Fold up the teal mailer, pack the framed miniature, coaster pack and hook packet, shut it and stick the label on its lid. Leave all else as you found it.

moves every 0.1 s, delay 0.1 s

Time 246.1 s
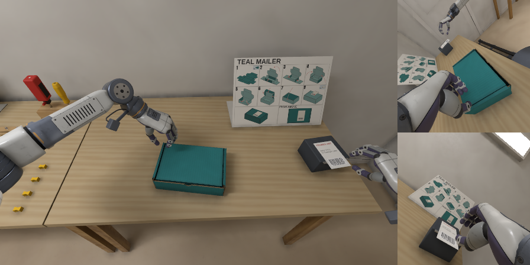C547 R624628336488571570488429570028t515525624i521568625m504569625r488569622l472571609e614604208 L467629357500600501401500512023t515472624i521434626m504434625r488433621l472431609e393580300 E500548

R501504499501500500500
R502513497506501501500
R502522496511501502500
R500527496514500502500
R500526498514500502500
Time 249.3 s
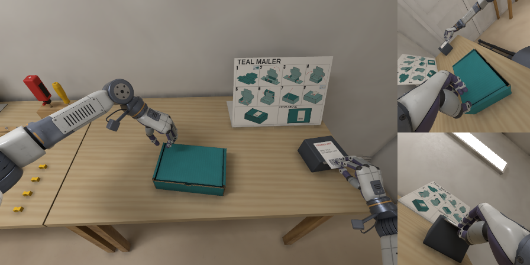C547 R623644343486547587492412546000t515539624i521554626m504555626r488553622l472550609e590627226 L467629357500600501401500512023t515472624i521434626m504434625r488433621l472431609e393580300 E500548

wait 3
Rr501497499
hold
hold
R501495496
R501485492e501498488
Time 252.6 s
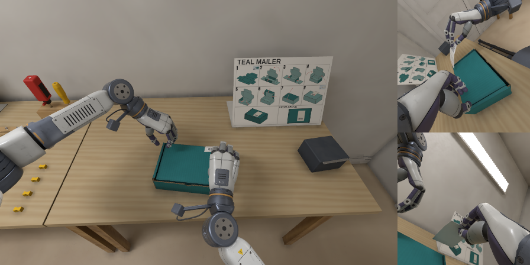C547 R510617339512547588506412546000t515541624i521552626m504554625r487550621l472550609e560634223 L467630357500600501401500512023t515472624i521434626m504434625r488433621l472431609e393580300 E500548

R461509509e486502534
R475506506e487500519
R490503502e494500505
Re499500501
hold
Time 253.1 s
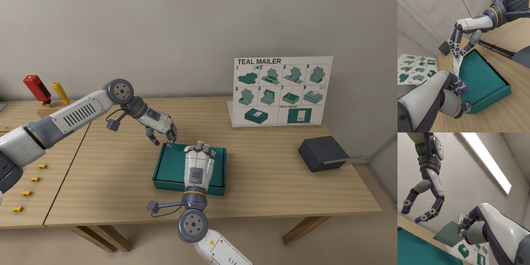C547 R497620342511547588506412547000t515541624i521552626m504554625r487550621l472550609e555635237 L467629357500600501401500512023t515472624i521434626m504434625r488433621l472431609e393580300 E500548

hold
R500500500
R500501500 L501501500
R500508500 L508503500
R501516500 L515505500
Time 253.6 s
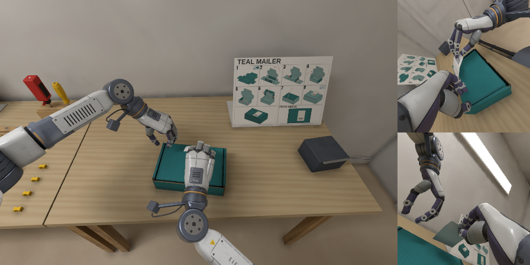C547 R497620342511547588505412547000t515541624i521552626m504554625r487550621l472550609e555635237 L468630357500600501401500512023t515472624i521434626m504434625r488433621l472431609e393580300 E500548

R501520499499501500500t500507498i499492497 L521507500499501500500
R500519498498501501500 L522507499
R499517495496500501500 L524507497
R499516493495500500500 L525506496
R499515493495500500500 L528505494
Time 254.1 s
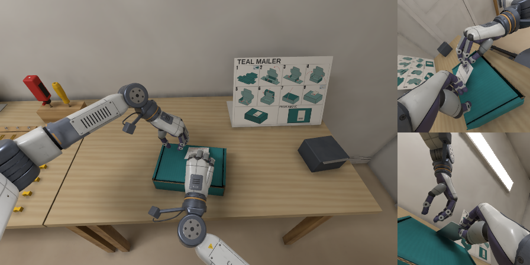C547 R497630340511550586506414550000t514541624i521551625m504554625r487550621l472550609e556635236 L478633356500600500401500512023t515472624i521434626m504434625r488433621l472431609e399583303 E500548

R499514494495500501500 L530504492
R500512495495500501500 L530505491e514502507
R500510496496500501500 L529506491
R499508497496500500500 L524507493
R499506498497500500500 L519509493
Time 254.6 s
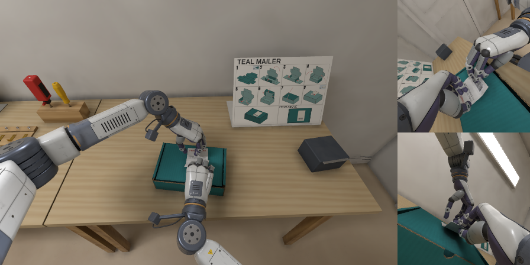C547 R497636338511557581508418556000t514541624i521551625m504554625r487550621l472550609e555635233 L493636352500600500401500512023t515472624i521434626m504434625r488433621l472431609e407585306 E500548

L512512495
R500501500 L507514495
L503516496
L502515496
Rt502509497m501498499 L500513498i501497501
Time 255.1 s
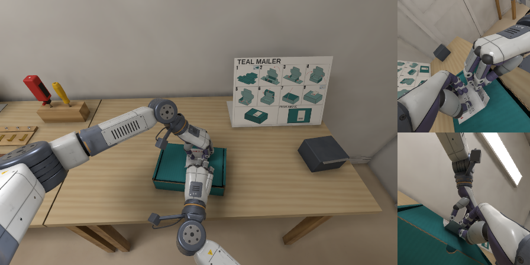C547 R497638338511559580508419558000t514540624i521551625m504553625r487551621l472550609e555635232 L498641350501600500401501512022t515472624i521437625m504434625r488433621l472431609e410588307 E500548

L499513498t500500501i501496501
L499513498i501495501
Li500494501
Li500493501
Rt501505499i500497499m500499500
R500498501500499501500t500499500i500499500m499500500r500499500 Li501493502
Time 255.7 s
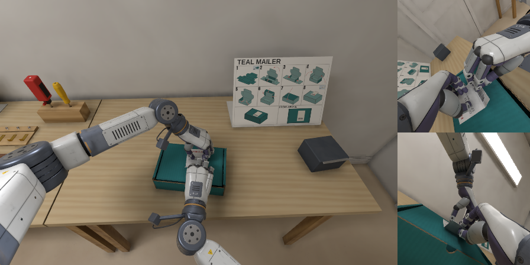C547 R497638338511559580507419558000t514540624i521551625m505553625r487551621l472550609e555635233 L498641350500600500401500512022t515472624i521436624m504434625r488433621l472431609e411588307 E500548

R501498502499498502500t500498500i500502500m500502500r500502500l500502500
R502499502499496503500t500496500i500504500m500505500r500504500l500505500
R502500501498494504500t500492499i500511500m501510500r500508500l500512500 Lt500501501m499500500
R503501500497492506500t501492499i500511500m500508500r500508500l500513500 Li500494501
R503501501497491508500r500508500l500509500
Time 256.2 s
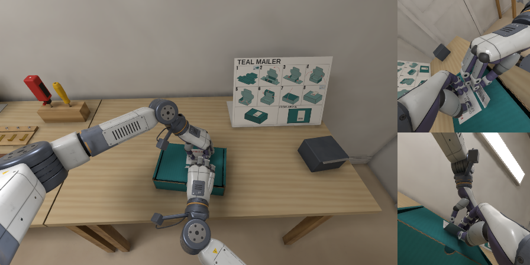C547 R497638338503561580507421560013t514531625i521558625m505560625r487557621l472558609e560635232 L498641350500600501401500512024t515473624i521433626m504434625r488433621l472431609e411588307 E500548

R503502501496490509500t501497499l500505500
R502501500495490509500t501499499
R501501497495492507500t501500499 Li500497501
R500500494496494505500t501502500
R500500491496496504500t501502500 Lt501500500
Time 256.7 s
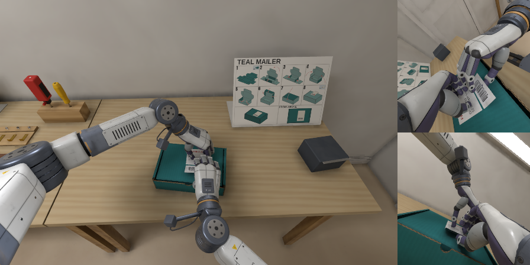C547 R497638338484564575508425566021t515526624i521563625m504563625r487564621l472566609e567634232 L498641350500600500401500512024t515473625i521432626m504434625r488433621l472431609e411588307 E500548

R499499490497497503500t501502500
Li499498500
Rt502501500 Lm501500500
hold
Rt503501500 Lt498500501i499499501
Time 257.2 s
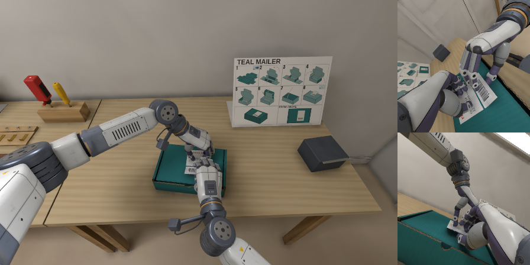C547 R497638335478566572508428569019t513529624i521563625m504563625r487564621l472566609e569634231 L499641350500600500401500513025t517473624i521432626m504434625r488433621l472431609e411588307 E500548

Li499500501
R500501500t500501500 Lt497501500
R500501499 Li500501500
R500501498 Li501501500
R500501498
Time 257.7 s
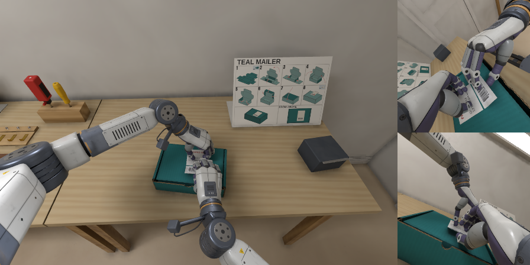C547 R497638334478566572508428569018t516530624i521563625m504563625r487564621l472566609e569634230 L499641350501600500401501512025t516473624i520432626m504434625r488433621l472431609e411588307 E500548

R500501499
Lt497500500
Li501501499
hold
Lt497499500
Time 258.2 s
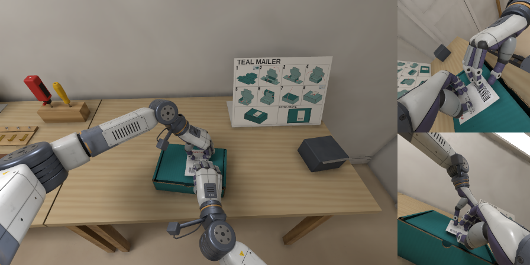C547 R497638333478566572508428569018t516530624i521563625m504563625r487564621l472566609e569634229 L499641350501600500401501512024t515473624i521433625m504434625r488433621l472431609e411588307 E500548

hold
Lt502496500i500502500m500501500
R500501502 Lt503491498i500505499m500502500
Lt503488497i500506498m500503499
Li500505499
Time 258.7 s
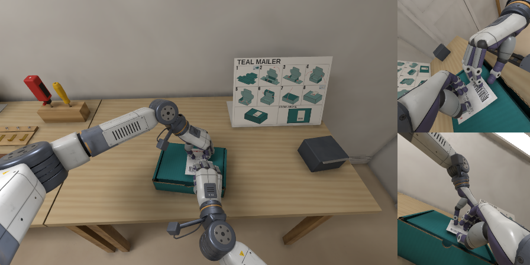C547 R497638333478566572508428569018t516530624i521563625m504563625r487564621l472566609e570634229 L498641350500600501401500512021t513471624i521435625m504435625r488433621l472431609e411588307 E500548

R501501502 Lt503493499i500501500m500501500
Lt502498500i500499501
Lt501502501i500497501m500498501
R501500494 L499510501t501505502i500496502m500497502
R503497482499501500500e506497487 L500509505t500506502i500495502
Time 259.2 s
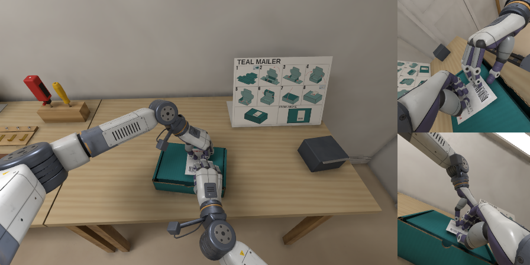C547 R497638333478566572508428569018t516530624i521563625m504563625r487564621l472566609e570634229 L498641350501600501401501512009t515463622i521441623m504438623r488433621l472431609e411589307 E500548

R511494475e515494481 L501508508t500507502
R525490478498501500500e526491481 L501508512i500494502
R537489486496500500500 L501507514t498506502
R543488493494499500500 L501507514500501500500m499497501
R547488500491498499500e550481504 L500507508t497505501
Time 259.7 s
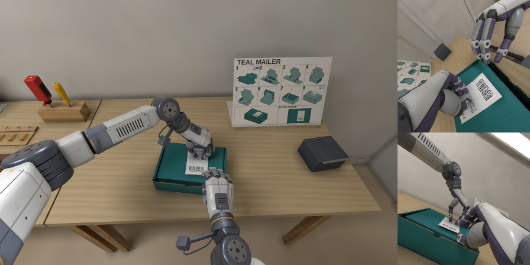C547 R506634323479568570509430571018t516530624i521563625m504563625r487564621l472566609e579630222 L500641354501600500401501513014t518467623i521439624m505437624r488433621l472431609e414588309 E500548

R549488506489496498500e557475517 L498507496t497504501
R551487511487495497500e562468526 L496507486m500498501
R552487512486495497500e563459529 L495507479
R552486512486496496500e563448530 L495507477i500497500
R551486512486496496500e561438527 L496507477499500501500
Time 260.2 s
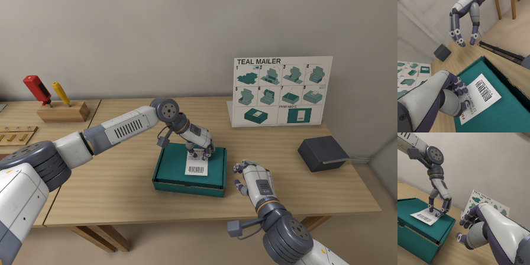C547 R531628324477581554502445583018t516530624i521563625m504563625r487564621l472566609e608616228 L499641350501600500401501513018t513469623i521436625m504435625r488433621l472431609e411589307 E500548

R541489510489497497500 L496507477t502503501
R521495505494498499500 L495507477
R505499501 L495507476
L495507476
L496506481e490500494
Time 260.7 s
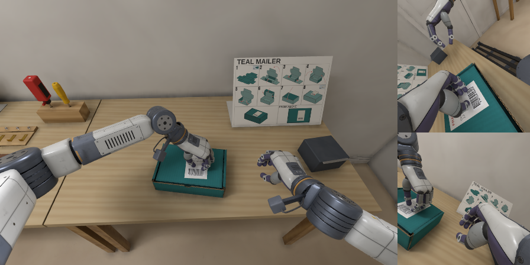C547 R547624327478589540496458591018t515530624i521563625m504563625r487564621l472566609e626596236 L498641340501600500401501513019t512468623i521434625m504435625r488433621l472431609e405590303 E500548

L497506489
hold
hold
Lt503502501
hold
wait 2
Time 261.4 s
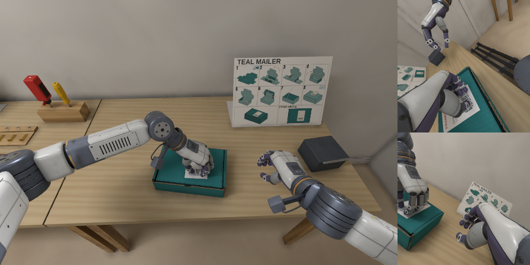C547 R547624327478589541496458590018t515530624i521563625m504563625r487564621l472566609e626596236 L497641336500600500401500513020t513470624i521434625m504435625r488433621l472431609e403589302 E500548

R500500500
hold
R500500500
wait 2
Rt500487500i500513500m500513500r501511500l500512500 L493490499t502503501i500499501m500498501r500499500l500499500
Rt500485500i500515500m500514500l500513500 L486476500499499500500t502508501i500494501m500494501r500495500l500495500
Rm500512500r500511500l501512500 L475470505500495499500t501512500i500490500m500490500r500490500l500490500
Rr500507500 L465477506500491498500t500512500i500490500m500490500r500490500l500490500
L456485507500488498500
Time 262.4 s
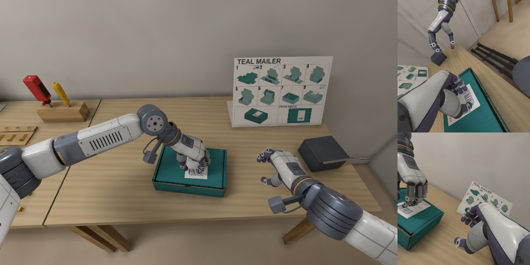C547 R547624327478589540496458591044t515517624i521577625m504576625r488575621l472578609e626596236 L492634336500600500401500511033t515477625i521428626m504428626r488428621l473426610e398586301 E500548

L451490508500486498500i500497500
L450492509500485498500
L449492509501485498500e466485470
L448492508501485498500e468483469
L448492509500485498500
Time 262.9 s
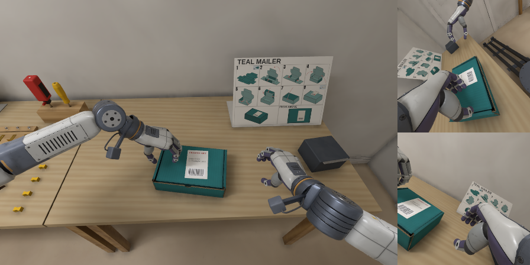C547 R547624327478589540496458591048t515515624i521578625m504578625r488579621l473581609e626596236 L468628340504600501401504487047t515485624i521422626m504422626r488422621l473419609e380580287 E500548

L449492508500485498500
L449492509500485498500
L450492509500485498500
L453492508500486498500
L469495505501491499500
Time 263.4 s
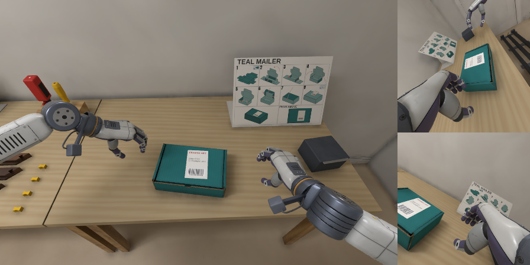C547 R547624327478589540496458591048t515515624i521578625m504578625r488579621l473581609e626596236 L443624345508600503408508462047t515485624i521422626m504422626r488421621l473419609e367572272 E500548

L487498502
hold
hold
hold
hold
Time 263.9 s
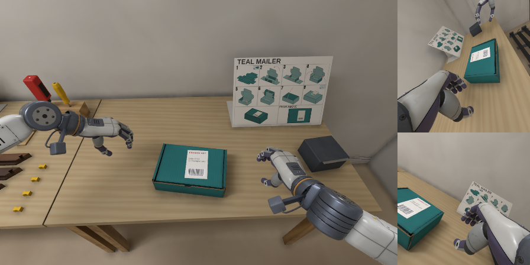C547 R547624327478589540496458591048t515515624i521578625m504578625r488579621l473581609e626596236 L435622346508600504411509454047t515485624i521422626m504422626r488421621l473419609e364570267 E500548

hold
R500500499
hold
hold
hold
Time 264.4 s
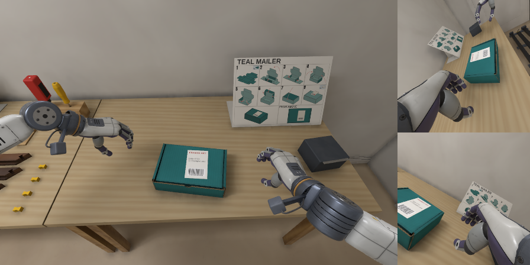C547 R547624326478589540496458591048t515515624i521578625m504578625r488579621l473581609e626596236 L435622346508600504411509455047t515485624i521422626m504422626r488421621l473419609e364570267 E500548

hold
hold
hold
hold
hold
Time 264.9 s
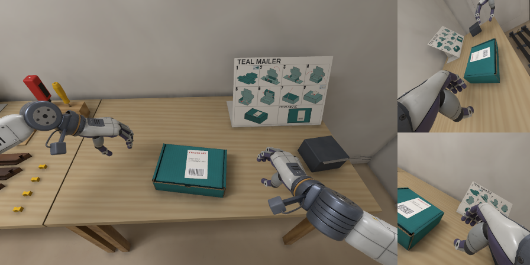C547 R547624326478589540496458591048t515515624i521578625m504578625r488579621l473581609e626596236 L435622346508600504411509455047t515485624i521422626m504422626r488421621l473419609e364570267 E500548

hold
hold
hold
hold
hold
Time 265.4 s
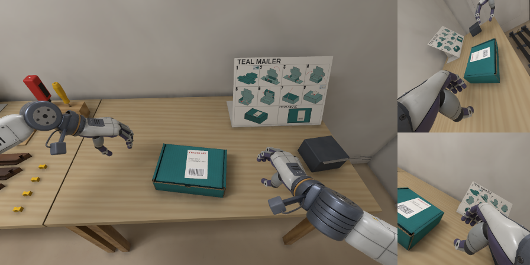C547 R547624326478589540496458591048t515515624i521578625m504578625r488579621l473581609e626596236 L435622346508600504411509455047t515485624i521422626m504422626r488421621l473419609e364570267 E500548

done
